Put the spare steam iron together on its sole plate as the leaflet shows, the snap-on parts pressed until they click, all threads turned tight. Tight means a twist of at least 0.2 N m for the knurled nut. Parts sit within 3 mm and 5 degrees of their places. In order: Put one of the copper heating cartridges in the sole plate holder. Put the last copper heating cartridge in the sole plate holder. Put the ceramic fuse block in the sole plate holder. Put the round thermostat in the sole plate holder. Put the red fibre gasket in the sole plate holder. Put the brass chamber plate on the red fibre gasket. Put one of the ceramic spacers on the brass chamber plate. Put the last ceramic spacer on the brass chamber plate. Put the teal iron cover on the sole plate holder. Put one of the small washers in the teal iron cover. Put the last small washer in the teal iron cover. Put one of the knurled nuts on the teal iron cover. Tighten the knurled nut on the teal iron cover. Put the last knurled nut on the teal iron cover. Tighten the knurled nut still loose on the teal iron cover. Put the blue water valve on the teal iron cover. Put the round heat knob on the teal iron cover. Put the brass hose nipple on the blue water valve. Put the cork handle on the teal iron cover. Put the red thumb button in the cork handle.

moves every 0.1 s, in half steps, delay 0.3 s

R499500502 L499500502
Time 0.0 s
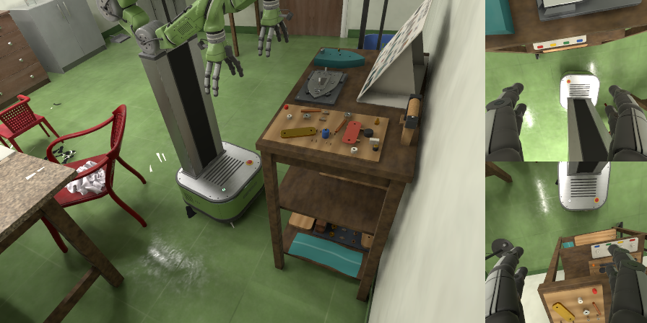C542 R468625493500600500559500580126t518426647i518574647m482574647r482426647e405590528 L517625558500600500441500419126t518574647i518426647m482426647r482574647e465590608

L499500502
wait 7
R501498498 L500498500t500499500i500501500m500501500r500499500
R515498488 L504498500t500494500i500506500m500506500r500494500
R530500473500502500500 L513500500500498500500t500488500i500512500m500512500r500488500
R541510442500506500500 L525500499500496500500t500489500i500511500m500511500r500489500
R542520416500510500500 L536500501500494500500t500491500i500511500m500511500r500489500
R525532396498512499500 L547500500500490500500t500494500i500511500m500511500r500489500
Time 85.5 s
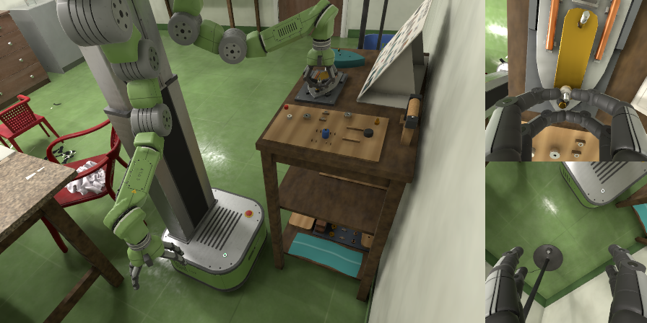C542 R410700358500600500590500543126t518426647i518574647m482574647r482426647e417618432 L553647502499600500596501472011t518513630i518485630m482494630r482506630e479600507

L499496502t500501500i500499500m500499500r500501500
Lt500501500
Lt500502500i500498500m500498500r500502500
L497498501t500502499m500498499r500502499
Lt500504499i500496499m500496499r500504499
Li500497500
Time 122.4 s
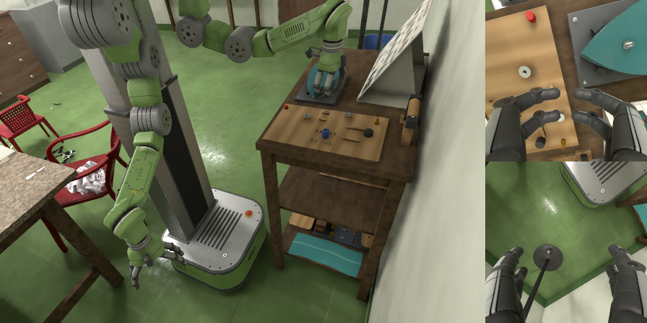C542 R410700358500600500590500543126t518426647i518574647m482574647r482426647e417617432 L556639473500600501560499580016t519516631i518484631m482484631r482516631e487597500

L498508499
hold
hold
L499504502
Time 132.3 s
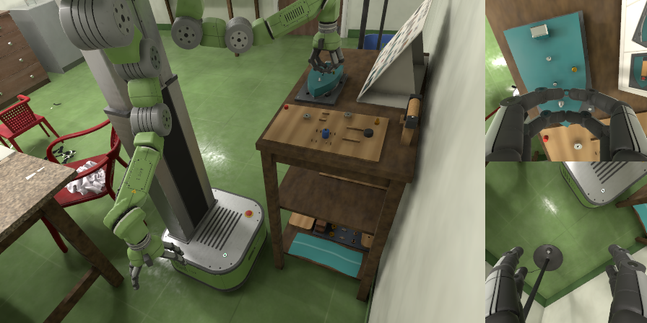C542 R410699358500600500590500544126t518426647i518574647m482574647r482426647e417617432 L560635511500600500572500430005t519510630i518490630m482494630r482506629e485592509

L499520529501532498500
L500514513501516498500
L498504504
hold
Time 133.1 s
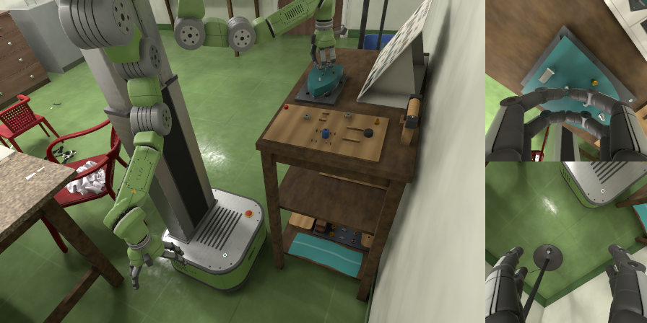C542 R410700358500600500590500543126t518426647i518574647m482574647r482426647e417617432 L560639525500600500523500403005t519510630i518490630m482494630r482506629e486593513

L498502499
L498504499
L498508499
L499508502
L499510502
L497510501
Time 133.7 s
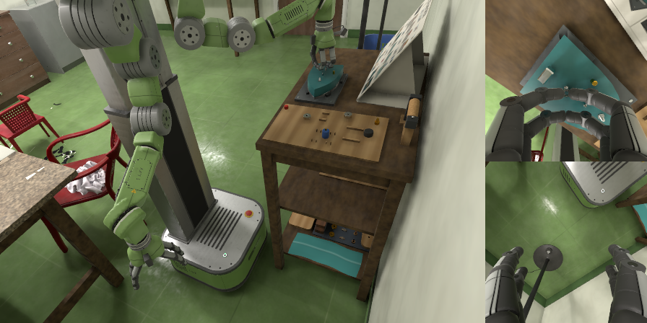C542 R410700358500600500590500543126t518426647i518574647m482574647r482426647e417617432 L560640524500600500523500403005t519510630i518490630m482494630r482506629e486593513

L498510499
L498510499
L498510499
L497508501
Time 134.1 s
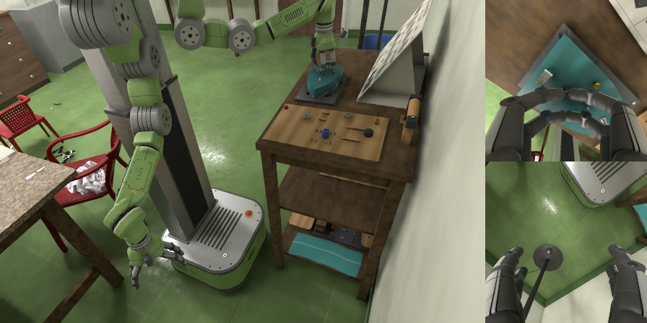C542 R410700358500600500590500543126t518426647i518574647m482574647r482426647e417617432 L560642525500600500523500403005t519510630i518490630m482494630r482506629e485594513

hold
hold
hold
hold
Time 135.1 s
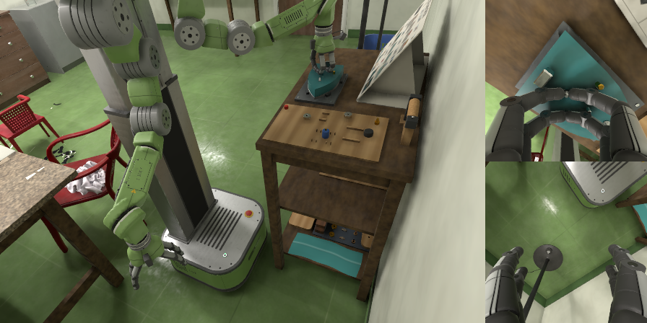C542 R410700358500600500590500543126t518426647i518574647m482574647r482426647e417617432 L560644525500600500523500403005t519510630i518490630m482493630r482506629e485595513

Lt500501500i500497500r500504500
Li500499500r500504501
L500498500t500501500m500499500r500505501
L501486498t500507500i500494500m500490500r500514501
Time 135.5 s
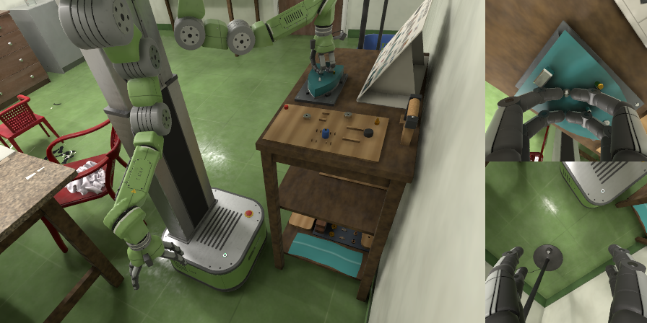C542 R410700358500600500590500543126t518426647i518574647m482574647r482426647e417617432 L560644525500600500523500403011t519514630i518487630m482490630r482508629e485595513

L500470496t500509500i500492500m500488500r500518501
L500450482t500507501m500490501r500511501
L501440464r500503501
Re500498500 L503448438i500498500e512484486
L505468417r500498500e511494479
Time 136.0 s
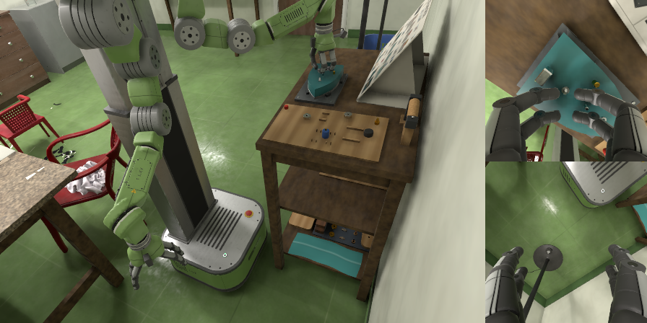C542 R410699358500600500590500543126t518426647i518574647m482574647r482426647e417617432 L560640524500600500523500403025t519521630i518480630m482481630r482523630e486592512

L506488406e511500474
L507502404500502500500
L507514404
L506518406
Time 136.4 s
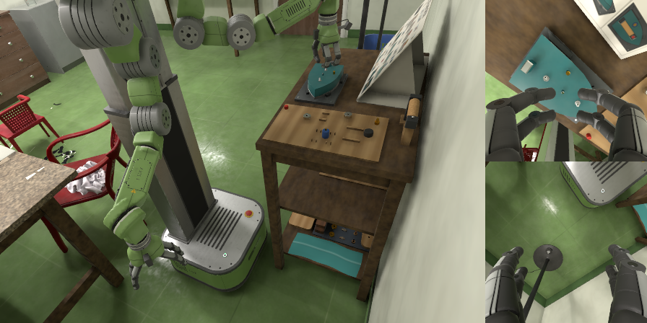C542 R410700358500600500590500543126t518426647i518574647m482574647r482426647e417617432 L561631512500600500523500403029t519523631i518478630m482478631r482524631e487590509

L505524408
L505528408497502501500
L505532408
L507534409
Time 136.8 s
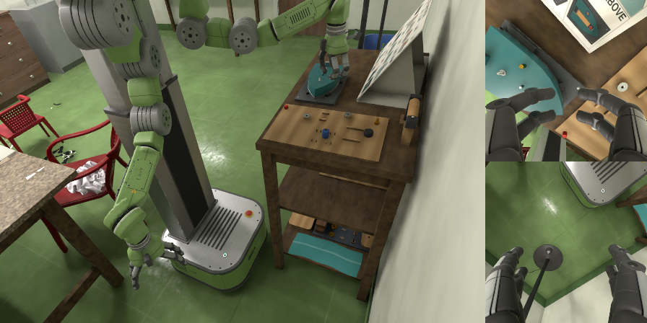C542 R410700358500600500590500543126t518426647i518574647m482574647r482426647e417617432 L563633491500600501522501403030t519523631i518478630m482478631r482523630e490592504

L506534415
L505534426499502497500
L502530449
L500522469
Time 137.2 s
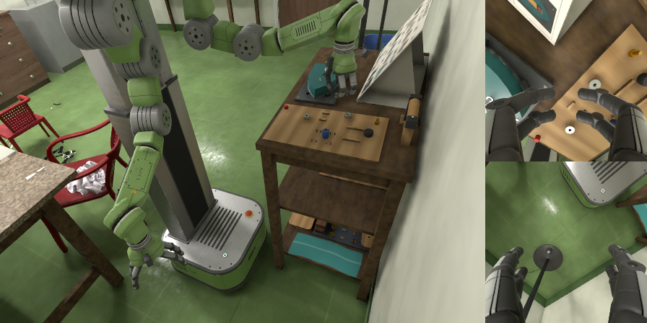C542 R410700358500600500590500543126t518426647i518574647m482574647r482426647e417617432 L564640472499600501521501402030t519523631i518477630m482478631r482523630e495595496

L499512488
hold
hold
hold
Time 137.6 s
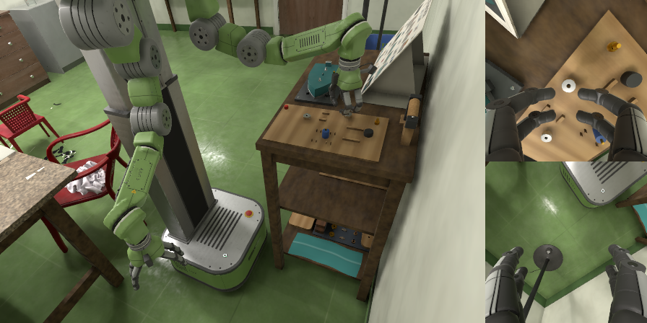C542 R410700358500600500590500543126t518426647i518574647m482574647r482426647e417617432 L565646459499600501521501402030t519523631i518477630m482478631r482523630e497598491

L499502502
L499508502
L497516501
L497522501
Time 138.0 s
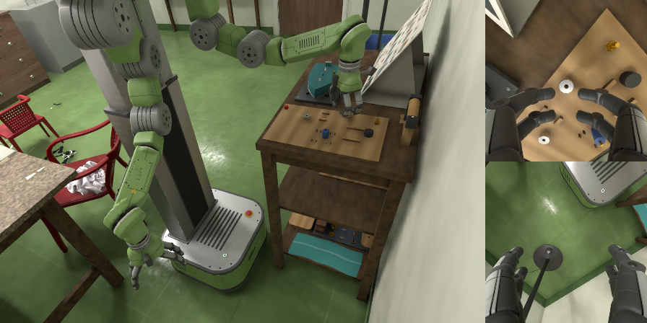C542 R410700358500600500590500543126t518426647i518574647m482574647r482426647e417617432 L565647459500600501521501402030t519523631i518477630m482478631r482523630e497599491

L497526501
L497526501498500499500
L497522501
L498514504
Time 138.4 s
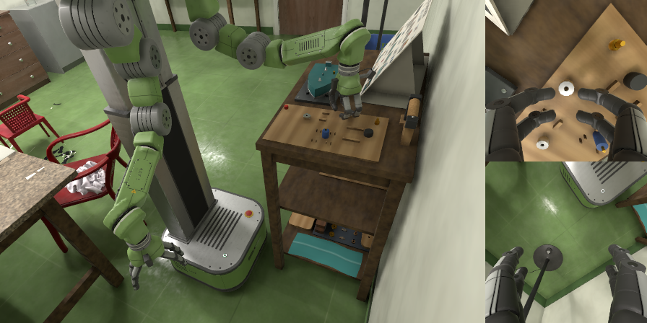C542 R410700358500600500590500543126t518426647i518574647m482574647r482426647e417617432 L565650459500600501521501402030t519523631i518477630m482478631r482523630e497600491

L499506502
hold
hold
hold
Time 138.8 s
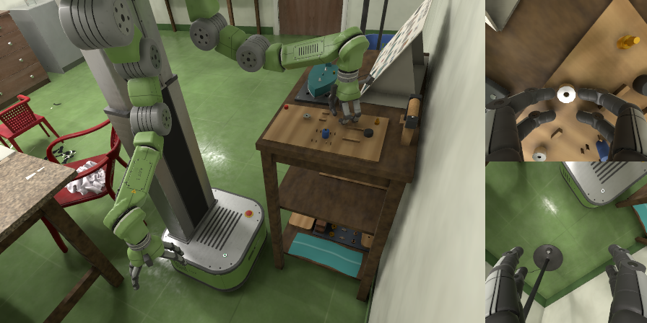C542 R410700358500600500590500543126t518426647i518574647m482574647r482426647e417617432 L565655459500600500521500402030t519523631i518477630m482478631r482523630e496602492

Lt500494500i500505500m500506500r500495500
Lt500489500i500511500m500511500r500489500
Lt500489500i500511500m500511500r500488500
Lt500501498i500502498m500501498r500499498
Lt500498495i500507494m500502496r500498496
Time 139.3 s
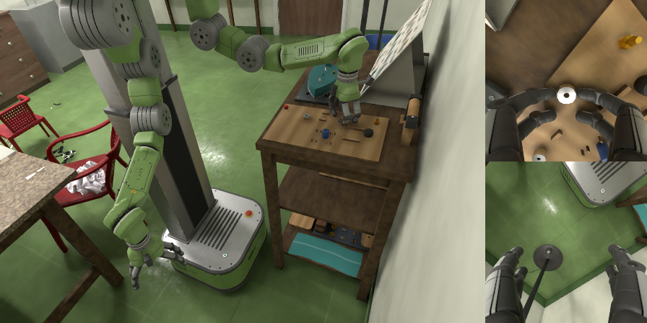C542 R410700358500600500590500543126t518426647i518574647m482574647r482426647e417617432 L565655459500600500521500402024t519520631i518480630m482480631r482521631e496603492

Lt500495494i500512492m500505494r500495495
Li500510494r500494496
Lt500490497i500512496m500507498r500493498
Li500513496
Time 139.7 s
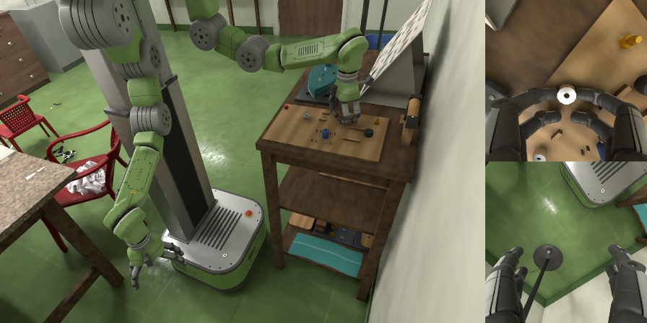C542 R410700358500600500590500543126t518426647i518574647m482574647r482426647e417617432 L565655459500600500521500402021t519519630i518482629m482487628r482514628e496603492

hold
Li500514494
L497488505500498500500
L497472510500492500500
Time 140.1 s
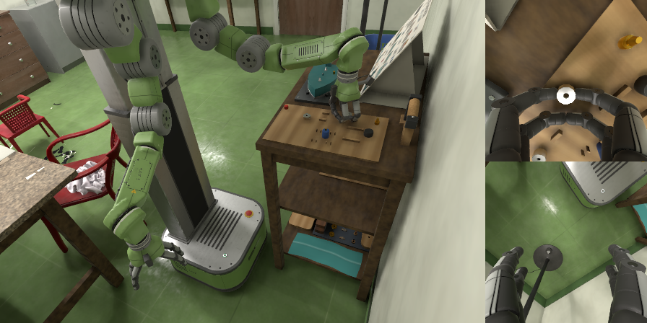C542 R410700358500600500590500543126t518426647i518574647m482574647r482426647e417617432 L565655459500600500521500402020t519517631i518482631m482494626r482507626e496603492

L492456528500476500500
L485446555500452500500
L477442578500432500500
L474440594502422501500
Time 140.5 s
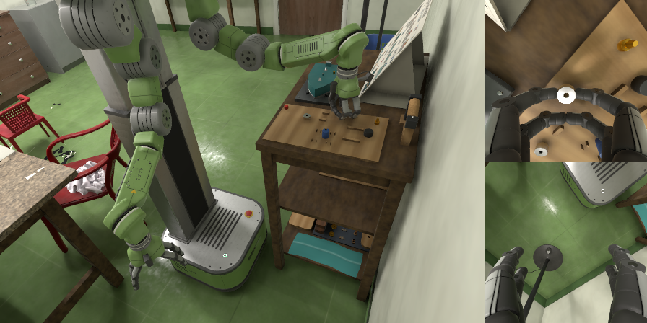C542 R410700358500600500590500543126t518426647i518574647m482574647r482426647e417617432 L565652461500600500525500403020t519518631i518482631m482494626r482507626e496602492

Re500502500 L472442602501418503500e467466537
Re500504500 L472448605501416503500e465458538
Re500504500 L472464605501418503500e467472533
L474488597501422503500
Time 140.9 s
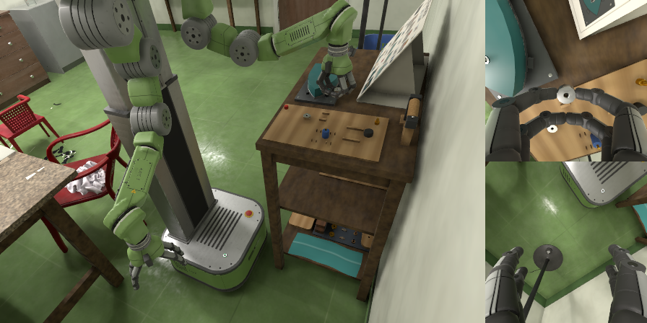C542 R410700358500600500590500543126t518426647i518574647m482574647r482426647e417617432 L560639477501600499568499427020t519518631i518482631m482494626r482507626e490600499

L478510577504438502500
L488530545504460502500e486516511
L494532520502480501500e493512505
Le495504502
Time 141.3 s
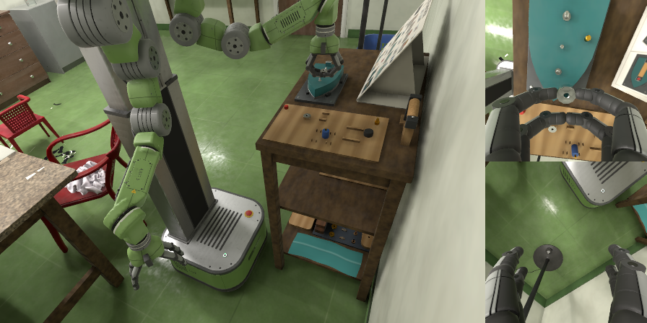C542 R410700358500600500590500543126t518426647i518574647m482574647r482426647e417618432 L555634498501600499597499476020t519518631i518482631m482494626r482507626e483595506

L497502501
hold
hold
L499500502
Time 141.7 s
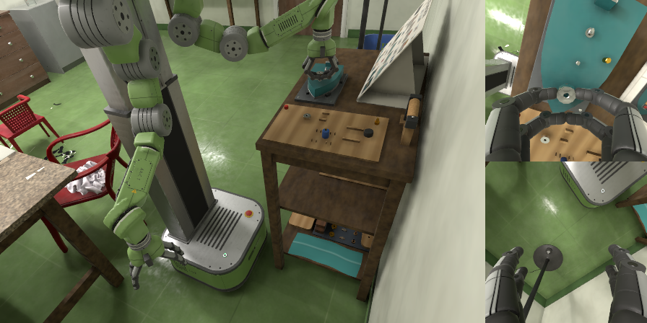C542 R410699358500600500590500543126t518426647i518574647m482574647r482426647e417618432 L554638502500600500599500489020t519518631i518482631m482494626r482507626e480598507

L501502503502500501500
L502504501
L500504500
L497506501
L497508501
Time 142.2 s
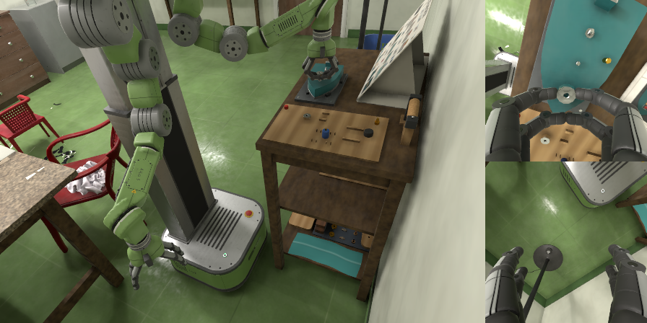C542 R410700358500600500590500543126t518426647i518574647m482574647r482426647e417618432 L554639502500600501599500489020t519518631i518482631m482494626r482507626e480598507

L497508501
L497506501
L497504501
hold
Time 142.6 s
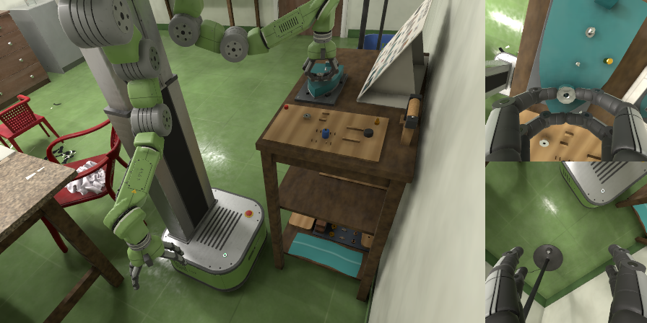C542 R410700358500600500590500543126t518426647i518574647m482574647r482426647e417618432 L554640502500600501599501489020t519518631i518482631m482494626r482507626e480599507

L499500502
hold
hold
L499496502487500500500t500495498i500508497r500499500
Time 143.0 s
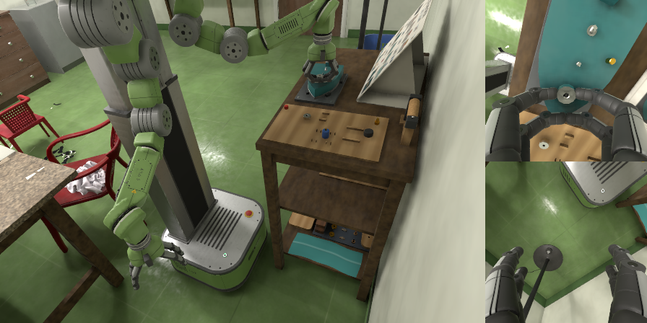C542 R410700358500600500590500543126t518426647i518574647m482574647r482426647e417618432 L554642502500600501599500489020t519518631i518482631m482494626r482507626e480599507

L499496502474500502500t500501500i500501500m500501500r500499500
L499496502469500504500i500499500m500499500r500501500
L497496501471500503500t500502500m500498500r500502500
L497498496481500502500t500502500i500498500m500497500r500503500
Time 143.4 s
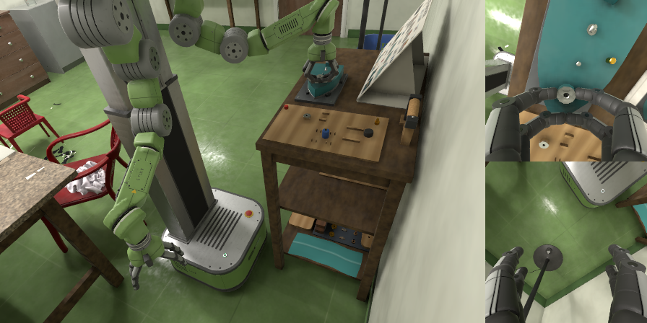C542 R410700358500600500590500543126t518426647i518574647m482574647r482426647e417618432 L554642502500600497599500489020t519518631i518482631m482494626r482507626e480600508

L499500488t500503499i500498499m500497500r500503500
L512500477t500503499i500496499m500491502r500508502
L523498474t500500499m500491503r500509503
L512498499m500492504
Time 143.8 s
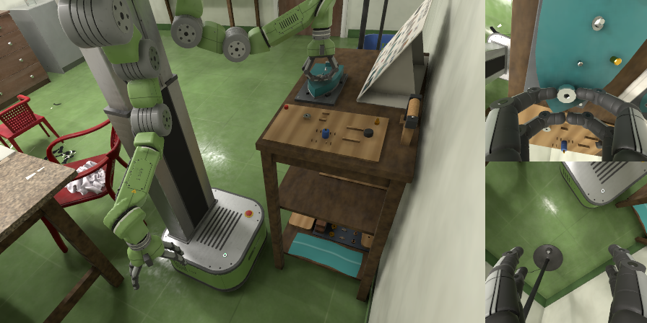C542 R410699358500600500590500543126t518426647i518574647m482574647r482426647e417618432 L554641501498598478599500489024t519520632i518480631m482492626r482509626e481600510

L494498529m500495503r500505503
L501498546i500502499
L512500547i500504499m500498501
L484500535
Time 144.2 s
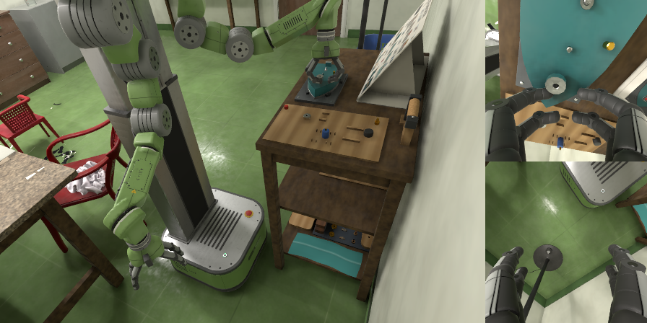C542 R410700358500600500590500543126t518426647i518574647m482574647r482426647e417618432 L557641498497598478599500489031t519522630i518475631m482483629r482517629e484600509

L451500515500500500500i500505499m500499500
L462498487
L492496464i500502500
L494498454t500499500i500502500
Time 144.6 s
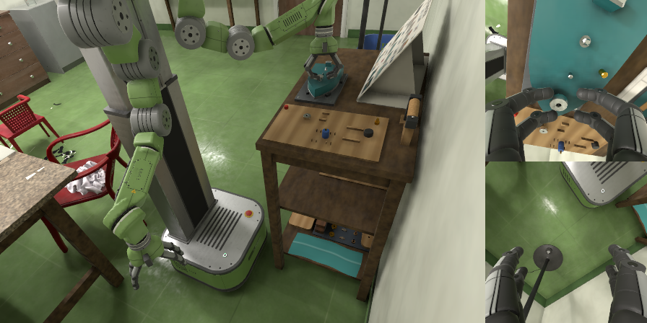C542 R410699358500600500590500543126t518426647i518574647m482574647r482426647e417618432 L556641506497597478599500489029t519521630i518476631m482480631r482520631e483599511

L485502451t499496499
L509502466t499493498
L541498485t499493498
L531496514t500499500
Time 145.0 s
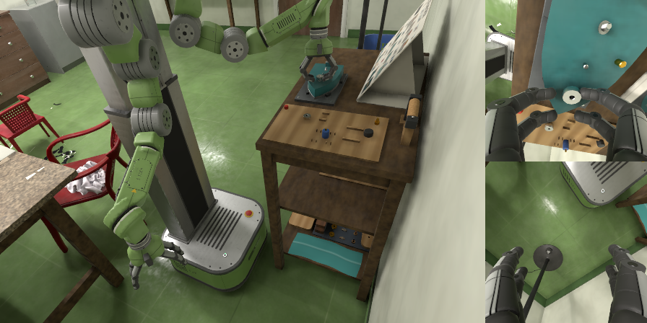C542 R411699358500600500590500544126t518426647i518574647m482574647r482426647e417618432 L552641501498598478599500489031t519526632i518479630m482480631r482520631e479600510

L504500536
L504500549
L513500549t500501500
L486500536i500507498
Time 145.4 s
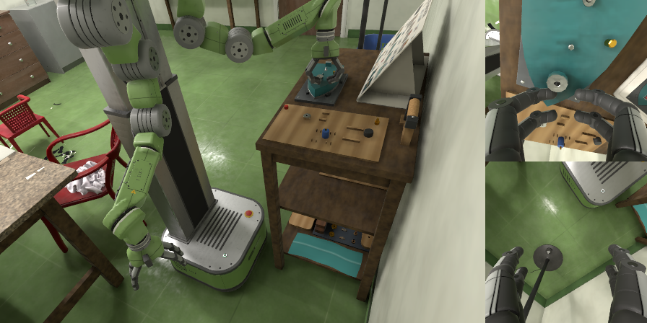C542 R410700358500600500590500543126t518426647i518574647m482574647r482426647e417618432 L556641497497597478599500489024t518519630i518479631m482480631r482520631e484600509

L454500515i500507498
L464500486i500502499
L492498464
L493498453i500499500
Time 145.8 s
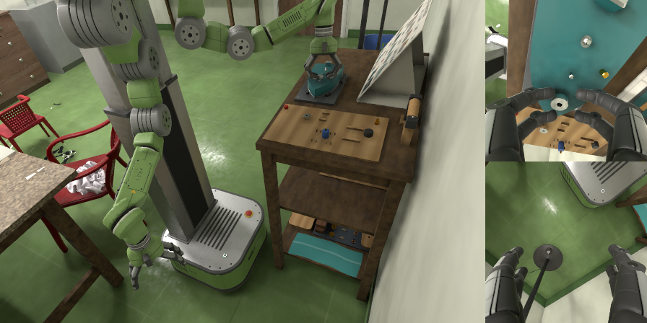C542 R410699358500600500590500544126t518426647i518574647m482574647r482426647e417618432 L556641506498597478599500489026t518520630i518478631m482480631r482520631e483600511

L482500452
L509500466t500494498
L541498485t500494498
L531498514t500498500
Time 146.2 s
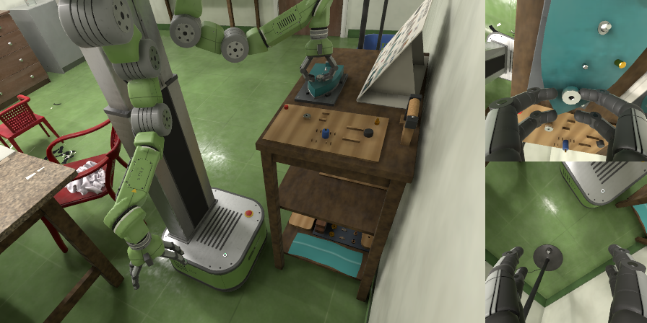C542 R411699358500600500590500544126t518426647i518574647m482574647r482426647e417618432 L552641501498598478599500489029t518525632i518480630m482480631r482520631e479601510

L504500536t500501500
L504500549
L513500549
L486500536i500507498
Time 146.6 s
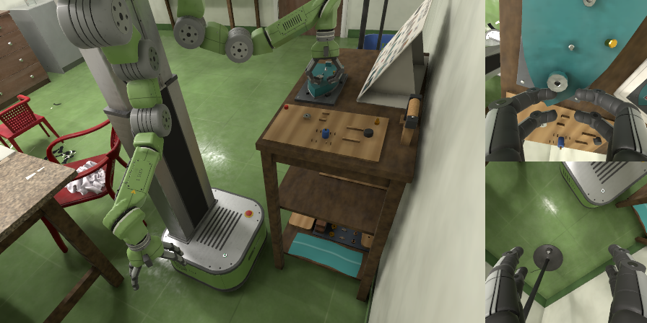C542 R410700358500600500590500543126t518426647i518574647m482574647r482426647e417618432 L556641497497597478599500489024t518519630i518479630m482480631r482520631e484600509

L454500515i500507498
L464498486i500502500
L492498464
L493498453i500499500
